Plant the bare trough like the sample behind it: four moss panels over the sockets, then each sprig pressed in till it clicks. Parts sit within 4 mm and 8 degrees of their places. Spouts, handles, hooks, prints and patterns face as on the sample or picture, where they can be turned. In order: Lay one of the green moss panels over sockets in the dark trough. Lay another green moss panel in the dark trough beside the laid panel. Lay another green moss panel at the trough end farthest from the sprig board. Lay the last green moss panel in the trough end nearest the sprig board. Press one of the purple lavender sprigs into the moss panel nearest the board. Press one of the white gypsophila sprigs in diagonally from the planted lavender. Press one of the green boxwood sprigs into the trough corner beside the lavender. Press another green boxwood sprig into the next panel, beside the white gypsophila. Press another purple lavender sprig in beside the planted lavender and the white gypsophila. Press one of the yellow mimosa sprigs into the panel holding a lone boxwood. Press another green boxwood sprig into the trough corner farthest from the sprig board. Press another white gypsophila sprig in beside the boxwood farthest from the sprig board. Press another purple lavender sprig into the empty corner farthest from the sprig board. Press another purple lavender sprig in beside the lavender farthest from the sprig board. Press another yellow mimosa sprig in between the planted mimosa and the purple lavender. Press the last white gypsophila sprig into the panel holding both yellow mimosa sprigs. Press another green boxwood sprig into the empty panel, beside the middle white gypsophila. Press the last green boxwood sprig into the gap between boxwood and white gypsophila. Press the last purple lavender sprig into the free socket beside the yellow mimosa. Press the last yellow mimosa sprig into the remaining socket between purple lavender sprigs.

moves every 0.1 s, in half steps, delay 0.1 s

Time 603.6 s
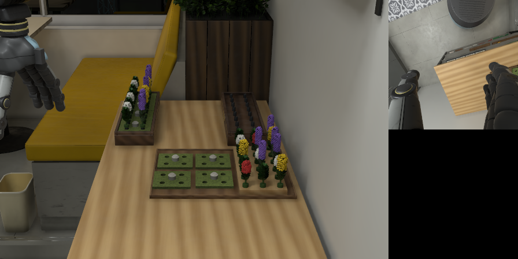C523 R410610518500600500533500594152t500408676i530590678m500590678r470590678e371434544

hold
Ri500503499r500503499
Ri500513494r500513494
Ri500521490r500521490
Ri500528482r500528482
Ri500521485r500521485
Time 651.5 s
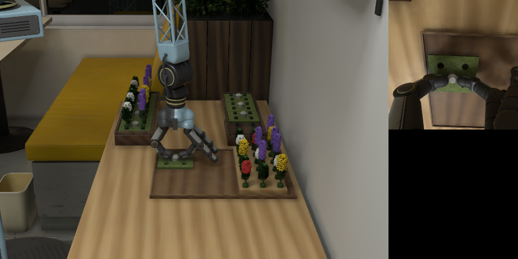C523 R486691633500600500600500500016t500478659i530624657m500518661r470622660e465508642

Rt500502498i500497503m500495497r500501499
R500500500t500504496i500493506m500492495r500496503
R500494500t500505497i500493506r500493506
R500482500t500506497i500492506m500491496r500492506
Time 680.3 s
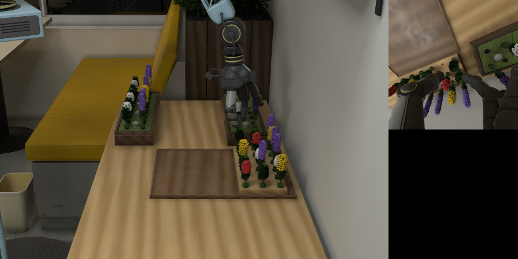C523 R537665651512599494543500590040t500467676i530624657m500530678r470622659e462501663

Re501506510
hold
hold
hold
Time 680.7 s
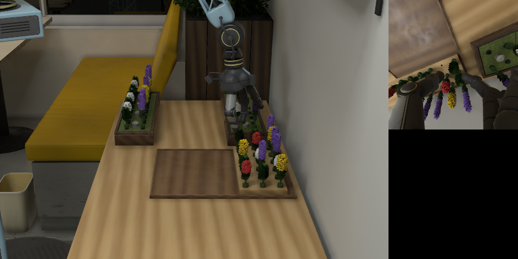C523 R537666651512599494543500590040t500467676i530625657m500530678r470623659e462502664

R501512503
R502524504
R502536504
R502536501r500502498
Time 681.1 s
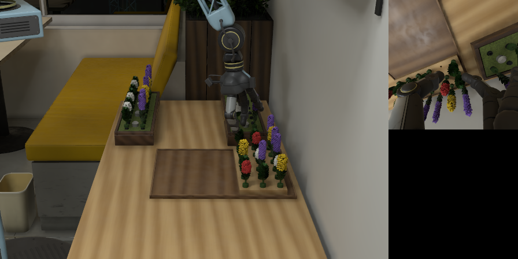C523 R537669651512599494543500590040t500467676i530625657m500530678r470623659e464505664

R498532499r500503497
R500522500t500502500m500498500r500502498
R500512500t500505500m500495500
R500508500
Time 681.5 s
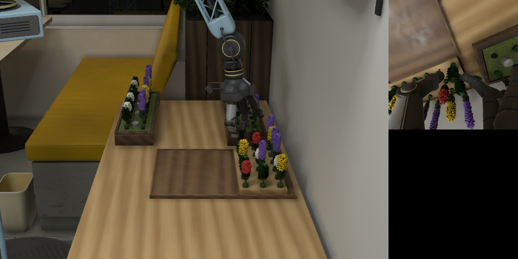C523 R537674651512599494543500590039t500467676i530625657m500530678r470622660e465509664

Rt500505500m500495500
Rt500501500m500498499
Rt500503499i500498502m500493498r500502498
R499498502t500507498i500493506m500487496r500498502
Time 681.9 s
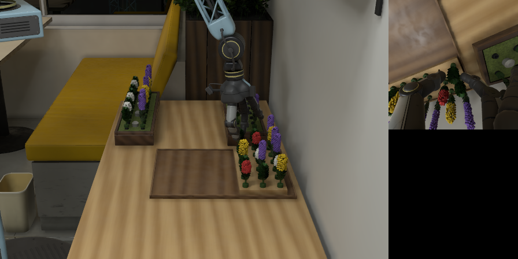C523 R537675651512599494543500590032t500471676i530624657m500526678r470621660e465509664

R500486500t500509497m500485495r500494505
R500468500i500492506r500492506
R500436500t500510497i500492506m500486495r500491506
R499412502i500492506m500487496r500493505
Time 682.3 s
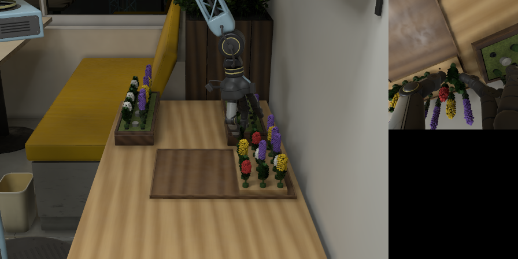C523 R537669651512599494543500590028t500472675i530616664m500523677r470613667e464505664

R500402504500502500500i500492505r500492505
R499412513500506500500i500492505r500492505
R501436539499516502500i500492505m500487496
R504460566499526502500i500492505r500494503
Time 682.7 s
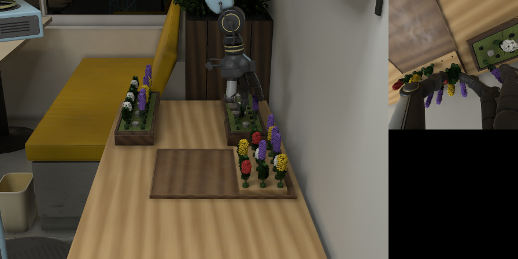C523 R537653653513599494546499589026t500473675i530607670m500523677r470605671e459494665

R504484590499534502500i500492505r500495502
R505502597498538499500
R503522592498538499500t500509498i500496502r500495502
R503538580500532500500r500495502
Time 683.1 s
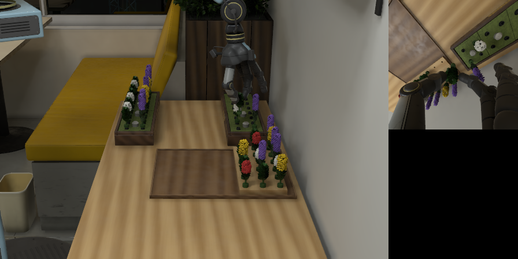C523 R538651672511599491568500574026t500473675i530599675m500522677r470599674e455495686

R503544552500520500500
R502538524500510500500
R499520506i500499500
hold
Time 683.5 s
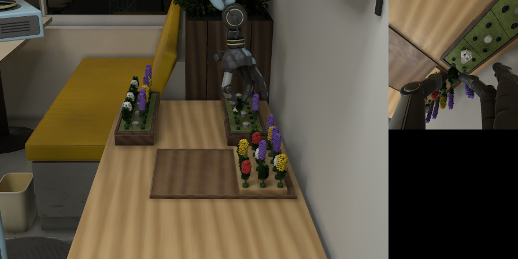C523 R538658679509599490575500566025t500474675i530597676m500523677r470595676e456501693

R500500500
Ri500498501
hold
hold
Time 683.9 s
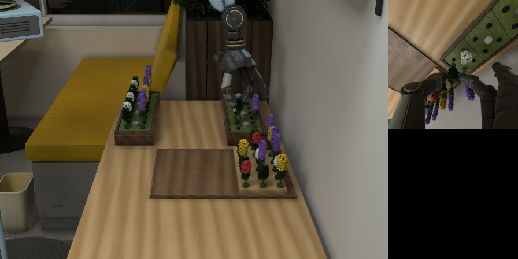C523 R538658679509599490575500567025t500474675i530595677m500523677r470595676e456502693

hold
R500506500
R502514501497500501500
R502524501
R501526503e506524510
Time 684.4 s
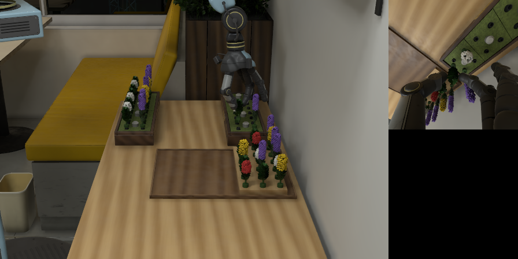C523 R538661680509599489575501567025t500474675i530594677m500523677r470595676e457504694

R498526499e506520506
R499522497e505516503
R501518498e505512499
R500516500e505512499
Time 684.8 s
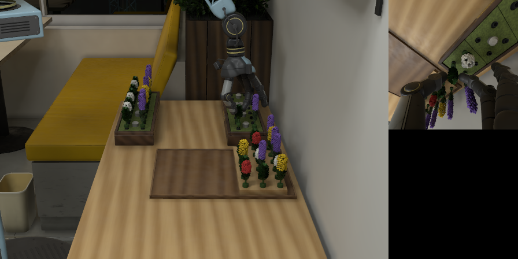C523 R538666679509599489575501567025t500474675i530594677m500523677r470595676e458508695

R500514500e504512500
R500512500e503508499
R500512500e503508499
R500516500e504512500
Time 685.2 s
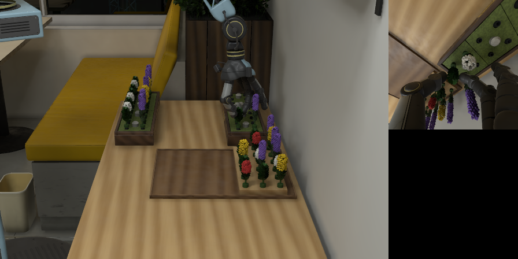C523 R538667679509599489575501567027t500474675i530594677m500524677r470595676e459510694

Re504512500
hold
R500504500
R500496500
R500496500
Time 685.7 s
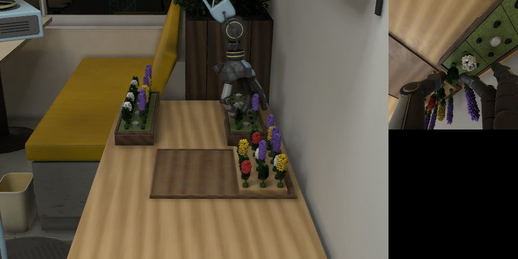C523 R538668679509599489575501567030t500472676i530594677m500525677r470595676e459510694

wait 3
Rt500508497m500489497
R500500500t500503499m500496499
Rt500499500m500501500
R500498500
R500488500t500499500m500501500
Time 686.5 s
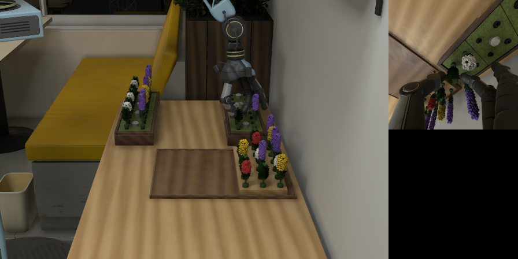C523 R538667679509599489575501567033t500470676i530594677m500526678r470595676e459509694

R500472500t500499500
R500444500t500497500m500503500
R500424496t500497500
R505420482500498500500i500515492m500503500r500514493
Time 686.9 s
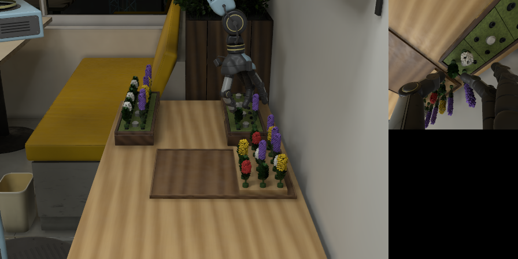C523 R539660680509599489575500567036t500468676i530594677m500528678r470595676e457505694

R512432463500496500500i500520488m500502500r500517491
R525454436502492501500i500521487r500521488e503474454
R533474413502488501500i500516489r500516489
R539494400502486501500i500512491r500513490
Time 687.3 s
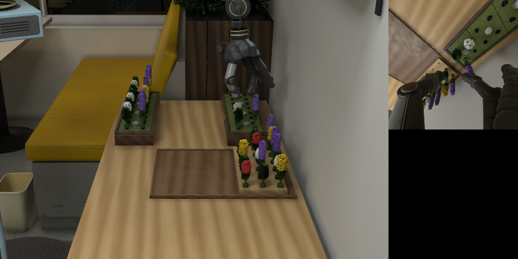C523 R543647668510599490571500570041t500467676i530616664m500530678r470617664e456496685

R539510403500488500500i500508494
R530530423500490500500i500505496
R520546449r500505496
R509564475500496500500
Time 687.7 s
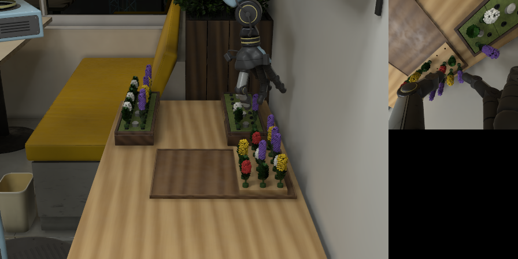C523 R549652652510599491566500575041t500467676i530624658m500531678r470622659e461501673

R503574490
R500564500r500501499
R500544500
R500520500
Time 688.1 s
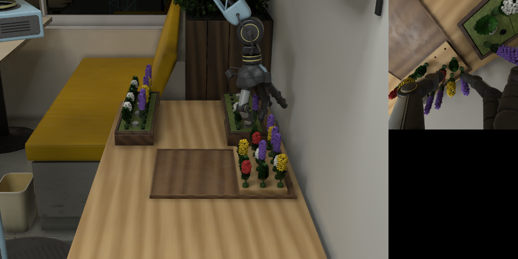C523 R550664651510599491565501576041t500466676i530624657m500531678r470625657e465509671

hold
hold
hold
hold
R499512502
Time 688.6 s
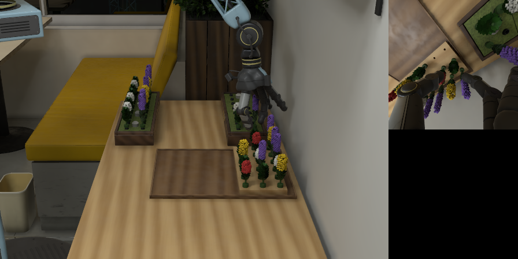C523 R550665651510599491565500576041t500466676i530625657m500531678r470625657e465511671

R501524503
R501536503
R502538501
R500532500
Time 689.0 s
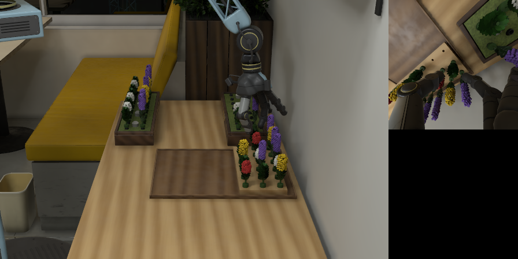C523 R550672651510599491565501576041t500466676i530625657m500531678r470625657e467516671

R500524500t500503499m500498500
R499512502501500498500t500506499m500495500
R499506502t500506500
Rt500505500m500495500
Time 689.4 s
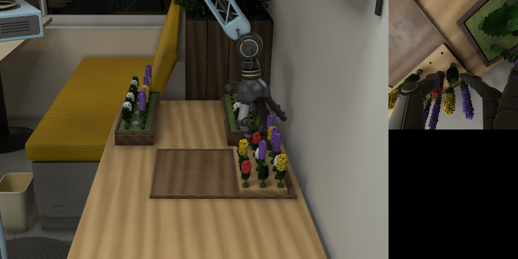C523 R550675652511599491565500576034t500470676i530625657m500527678r470625657e468519671

Rt500501500m500499500
Rt500502499i500499500m500494498r500499501
R500498500t500506498i500496504m500489497r500494505
R500488500t500509497i500493506m500485495r500493506
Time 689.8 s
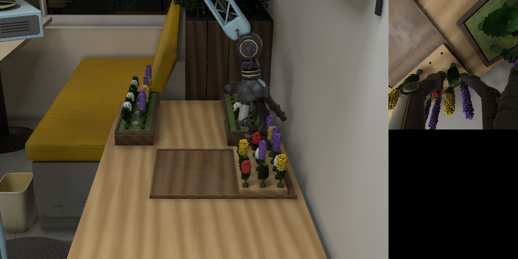C523 R550675652511599491565500576032t500471676i530623658m500526678r470624657e468519670

R500470500i500492506r500493506
R500442500t500510497i500492506r500492506e487458506
R500416500i500492506r500492506e478438510
R497400505i500492505r500492506
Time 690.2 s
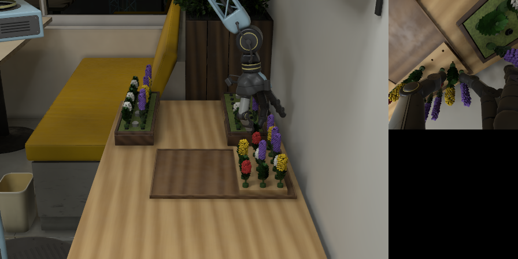C523 R550667652511599491565500576027t500473675i530615665m500523677r470615665e466514671

R495396513499502502500i500492505r500492505
R491410536499506502500i500492505m500487496r500492505
R486428566499510502500i500492505
R480452592499512502500i500492505r500494503
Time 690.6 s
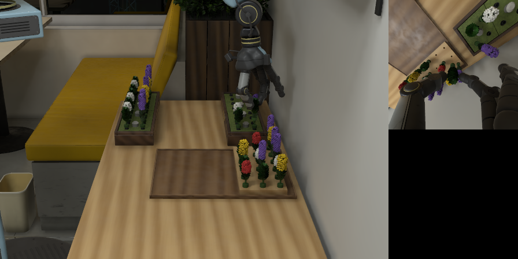C523 R549648656511599491567500574025t500474675i530606671m500523677r470606671e460500674

R477468604499514502500
R474486610500516500500t500508498i500496502r500495502
R476494611500516500500r500495502
R476502611500516500500t500509498r500495502e473508584
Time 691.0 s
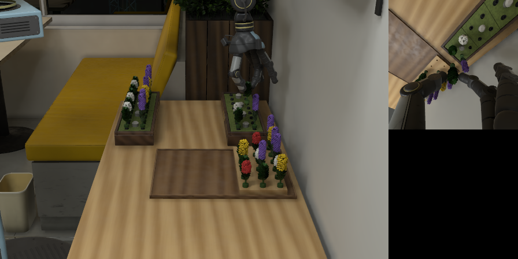C523 R543642679510599490575500566025t500474675i530598675m500522677r470599674e452494692

R476508611499516502500i500498501r500496502
R476522603499514502500
R481536590500512500500
R485556558500508500500
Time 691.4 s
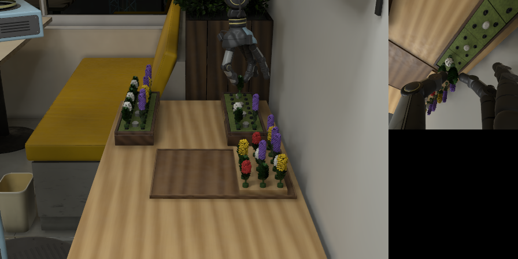C523 R539645698508599489581500559024t500475675i530597676m500522677r470595676e449497704

R494566531
R499558511500502500500
R499540502
R498520499
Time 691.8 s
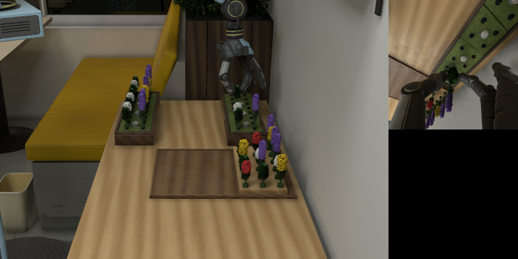C523 R538657704507599488583501556024t500475675i530596676m500522677r470595676e450506710

hold
hold
hold
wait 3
R502508501
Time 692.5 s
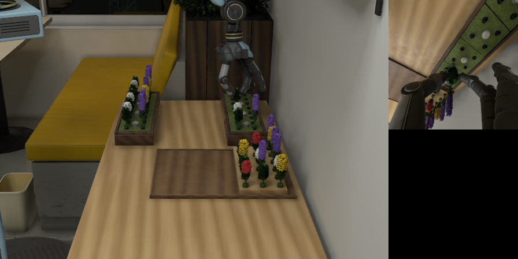C523 R537658704508599488583500556024t500475675i530596676m500522677r470595676e451507710

R503516502501500498500
R503524502
R502526501
R499526502
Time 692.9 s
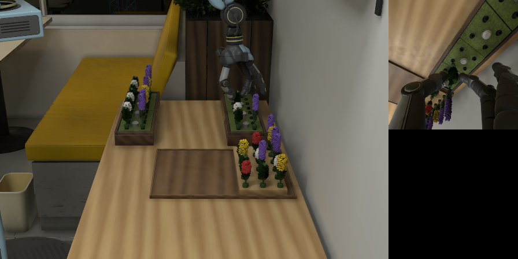C523 R538662705508599489583500556024t500475675i530596676m500522677r470595676e452511710

R499522502
R500518500
R499514497
R500512500
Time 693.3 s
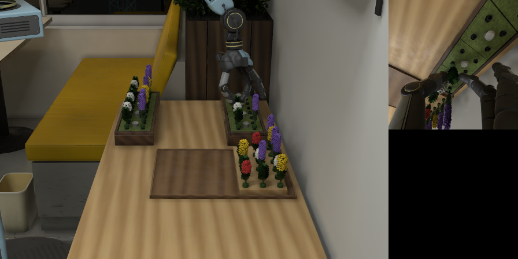C523 R538666705508599489583500556024t500475675i530596676m500522677r470595676e453513710

R500512500
R500512500
R500514500
R502514501
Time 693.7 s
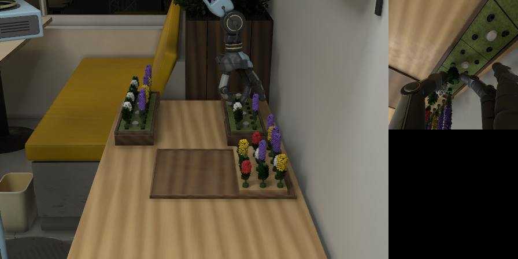C523 R538668705508599489583499556027t500473675i530596676m500524677r470595676e453514710

R502512501
R502504501
R500496500
R500496500
hold
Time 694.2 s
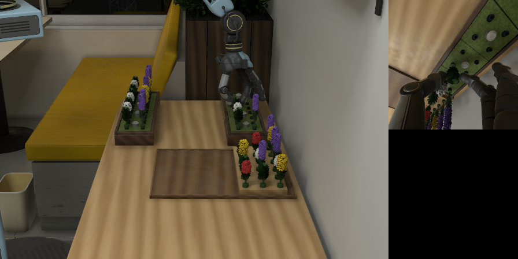C523 R538667705508599489583500556029t500472676i530596676m500524678r470595676e453514710

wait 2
Rt500508497m500490497
R502500501t500503499m500496499
Rt500499500m500501500
R500498500
R500488500m500501500
R501472498t500502499i500520488r500521487e491482504
R500444491500496500500t500503499
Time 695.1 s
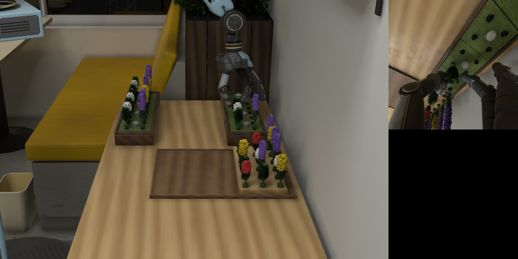C523 R538667705508599489583499556033t500470676i530596676m500526678r470595676e453513710

R501426478500492500500i500518489
R506426448501484503500t500502500i500512490r500513491
R509440420502476504500t500501500i500510492
R513460397504468505500r500507495
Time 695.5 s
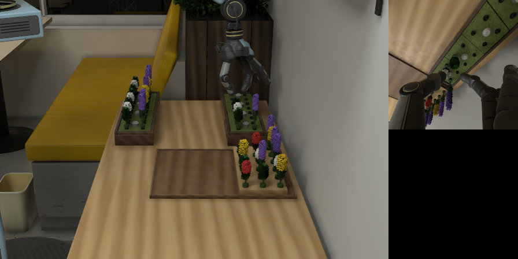C523 R539653698509599490578500563030t500472676i530618663m500526678r470618662e451500702

R513474388504464505500i500505496r500505496
R513488385502464504500
R513496385502464504500
R513498385502462504500e523494396
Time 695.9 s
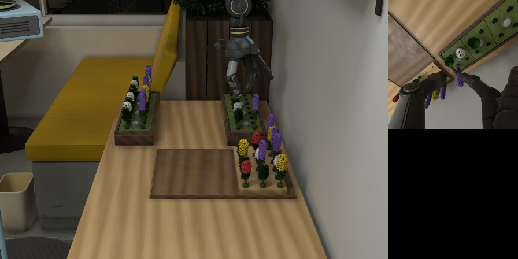C523 R541648676509599494560500580030t500472676i530625657m500526678r470625657e456495681

R514496383502462504500e520498396
R514498383502464504500e517504397
R515498384501464505500
R515498384501464505500
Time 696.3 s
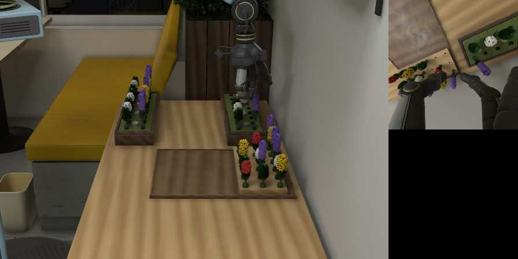C523 R544647653507600497538500593030t500472676i530625657m500526678r470625657e460495660

R514498386502462504500
R513498385502462504500
R514498383501464505500
R515500384500464504500
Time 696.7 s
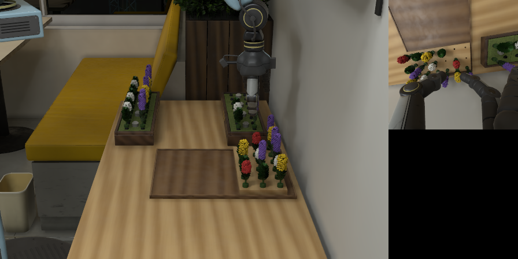C523 R547647630504600500512500599030t500472676i530625657m500526678r470625657e461499640

R515504389500464504500
R514512395501466503500
R511522405501470503500e506548437
R507528435499480502500
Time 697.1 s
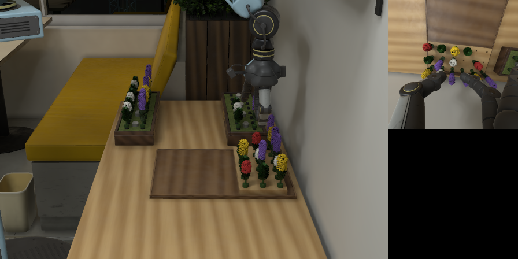C523 R550648610501600500490500599030t500472676i530625657m500526678r470625657e461505628

R504526465499488502500
R500516491
hold
R500500500
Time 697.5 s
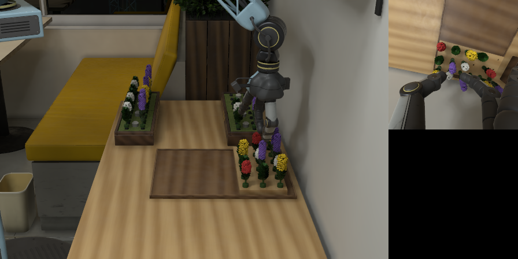C523 R551653601500600500479499598030t500472676i530625657m500526678r470625657e462511622

hold
hold
R501512498
R502526497
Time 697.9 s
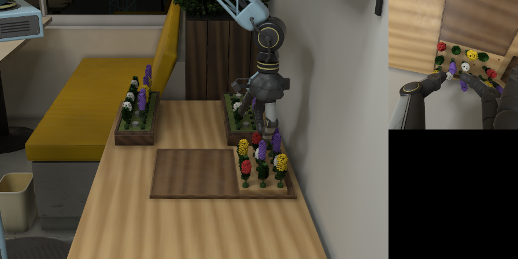C523 R551653601500600500479500598030t500472676i530625657m500526678r470625657e462511622

R502538497
R501540498
R500532500
R499522502t500501500m500499500
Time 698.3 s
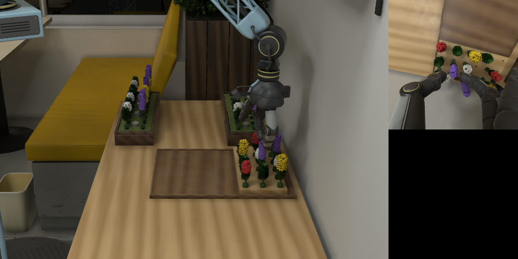C523 R551659600499600500480500598030t500472676i530625657m500526678r470625657e464517621

R500512500t500504500m500496500
R500506500
Rt500504500m500496500
Rt500504500m500496500
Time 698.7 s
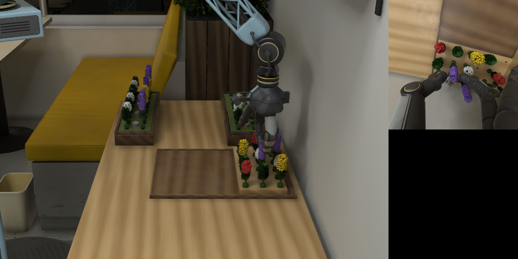C523 R551663601500600500480500598025t500475676i530625657m500523678r470625657e465519621

Rt500499500m500500501
R500498500t500503499i500499501m500495498r500499501
R500486500t500506498i500495504m500489496r500495504
R500468500t500509497i500491508m500485494r500492506
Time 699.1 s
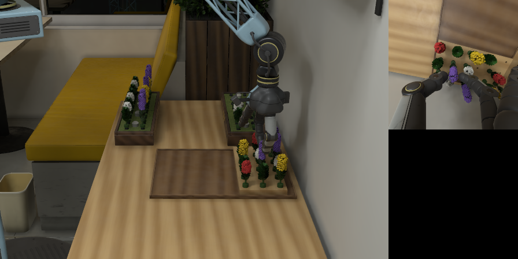C523 R551663601500600500480500598022t500476676i530624657m500522678r470625657e465519621

R500436500m500487495r500492506
R498412499t500509497i500492506m500487496r500492506
R500396500i500492506r500492506
R495396504500500500500i500492506r500492505
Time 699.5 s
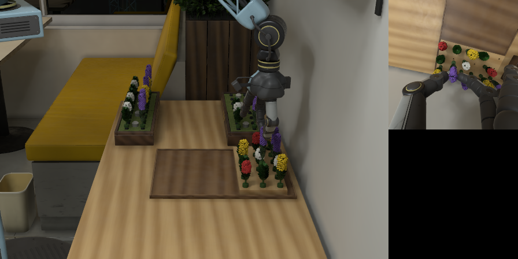C523 R551649600500600500480500598018t500478675i530614666m500519677r470615665e462511621

R487414515500498500500t500509497i500492505r500492505
R473436531499496502500i500495503m500488496r500492505
R454460557499490502500i500498501r500492505
R441474579500486500500i500496502r500492505e472428541
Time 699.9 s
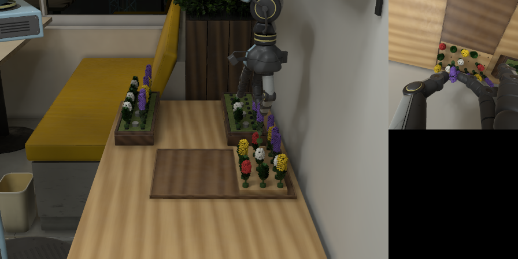C523 R548633604500600500478500597017t500479675i530606671m500519677r470605671e457497623

R432486595502484501500r500492504e472434549
R437490602502484501500e476444551
R447496605501484503500i500495502r500496502e481456549
R456498609499482502500
